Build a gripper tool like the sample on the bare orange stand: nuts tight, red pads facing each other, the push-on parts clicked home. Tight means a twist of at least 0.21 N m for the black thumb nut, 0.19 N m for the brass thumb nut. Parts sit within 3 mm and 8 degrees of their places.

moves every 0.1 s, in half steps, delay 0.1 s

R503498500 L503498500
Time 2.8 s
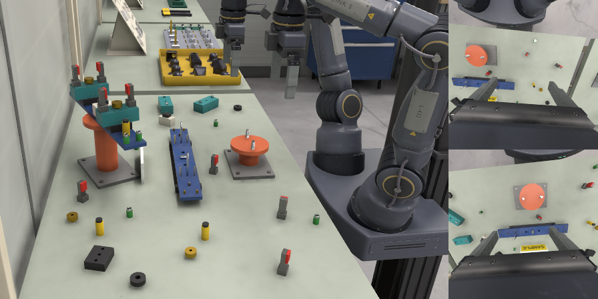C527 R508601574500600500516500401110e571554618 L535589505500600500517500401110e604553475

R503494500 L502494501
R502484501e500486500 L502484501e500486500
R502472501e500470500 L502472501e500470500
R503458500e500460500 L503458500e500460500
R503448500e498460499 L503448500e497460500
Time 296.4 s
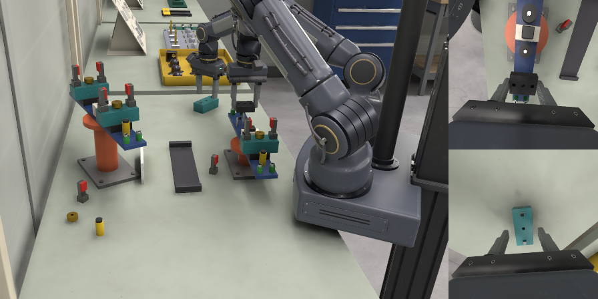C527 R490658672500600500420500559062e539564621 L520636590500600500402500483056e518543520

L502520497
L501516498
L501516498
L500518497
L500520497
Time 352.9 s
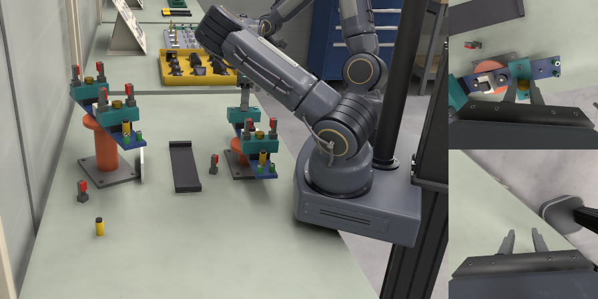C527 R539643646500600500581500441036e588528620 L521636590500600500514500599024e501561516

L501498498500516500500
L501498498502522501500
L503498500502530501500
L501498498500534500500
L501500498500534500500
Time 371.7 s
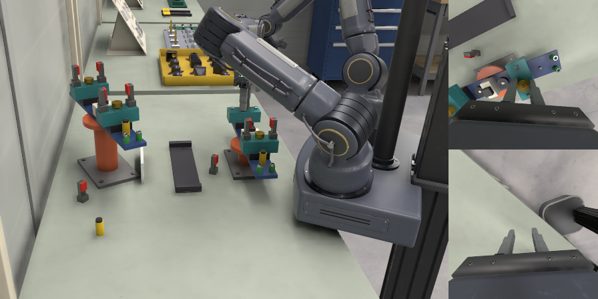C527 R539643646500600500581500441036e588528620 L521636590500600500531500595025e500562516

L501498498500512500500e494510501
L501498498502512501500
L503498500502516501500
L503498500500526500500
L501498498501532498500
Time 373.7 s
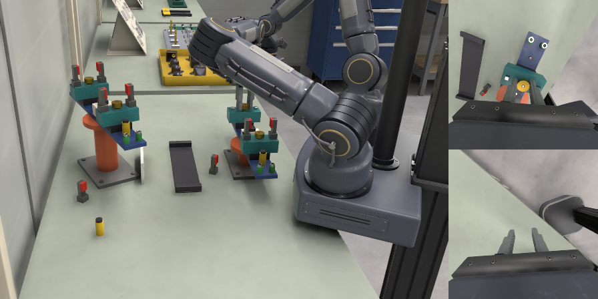C527 R539643646500600500581500441036e588528620 L520636590500600500590500543025e497568516

L502498497500532500500
L502500497500534500500e493516500
L501500498500528500500
hold
hold
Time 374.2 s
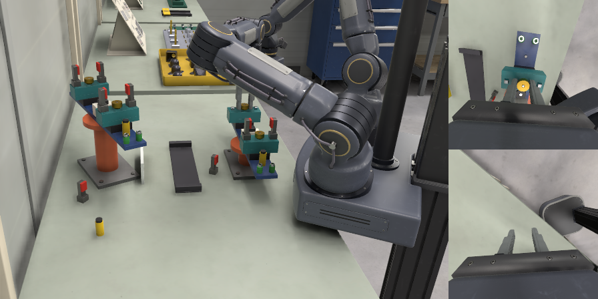C527 R539643646500600500581500441036e588528620 L520636590500600499598500519024e496570517

hold
L502500497500500500510
L502500497500500500509
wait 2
L501498498
hold
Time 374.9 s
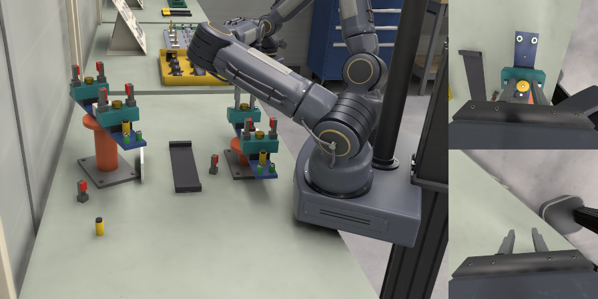C527 R539643646500600500581500441036e588528620 L521636590500600499598500518033e496570517

L501498498502476501500
L501498498502436501500
L502498497500406500500
L500498497500398500500e508482499
L500498497500396500500
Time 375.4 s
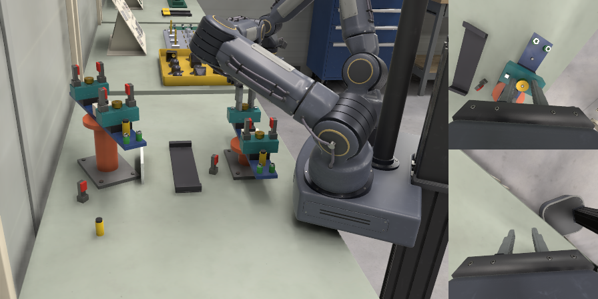C527 R539643646500600500581500441036e588528620 L521636591500600499577500564033e498567517

L501498498502396501500
L502498497502396501500e511478498
L502498497500398500500
L500500497500418500467
L501498498500460500500
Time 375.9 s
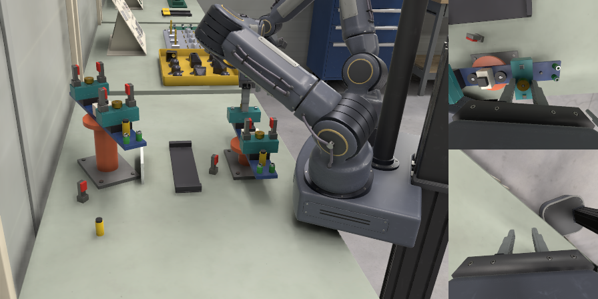C527 R539643646500600500581500441036e588528620 L521636591500600500492500600033e501561516

L501498496500490500500
hold
hold
hold
hold
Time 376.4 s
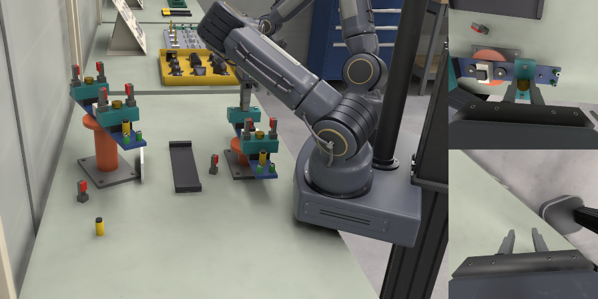C527 R539643646500600500581500441036e588528620 L521636590500600500482500598024e502559516

hold
L501500498500508500500
L501500498500520500500
L501500498501530498500
L501500498501532498500
L501500498502532501500
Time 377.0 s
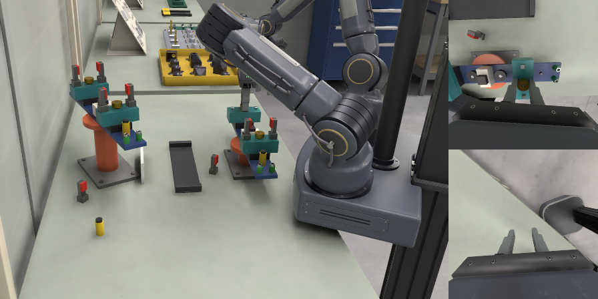C527 R539643646500600500581500441036e588528620 L521636590501600500498500600023e501560516

L501498498502532501500
L501498498500536500500e492514501
L501498498500536500500
L501500498500530500500
L503500500500522500500
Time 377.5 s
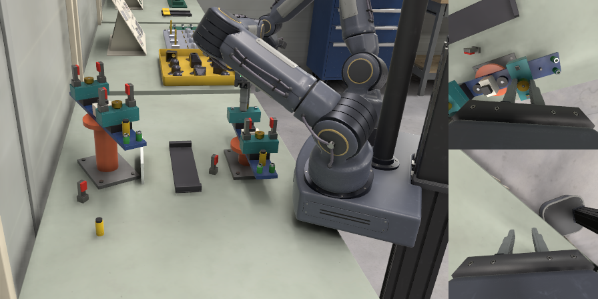C527 R539643646500600500581500441036e588528620 L521636590500600500526500597025e500563516

L501500498502516501500
L501498498502514501500
L501498498500512500500
L501498498500512500500
L501498498500516500500
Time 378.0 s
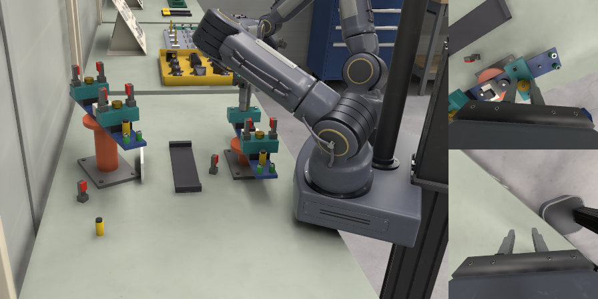C527 R539643646500600500581500441036e588528620 L521636590500600500538500592025e499563516

L501498498500526500500
L501498498500532500500
L503500500500532500500
L503500500500532500500e493516500
L501500498501532498500
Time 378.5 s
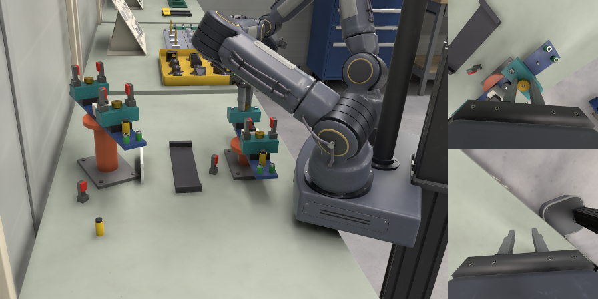C527 R539643646500600500581500441036e588528620 L521636590500600499560501580024e499564517

L501498498501532498500
L503498500500532500500
L504498498502532501500
L504498498502536501500
L502498497500532500500
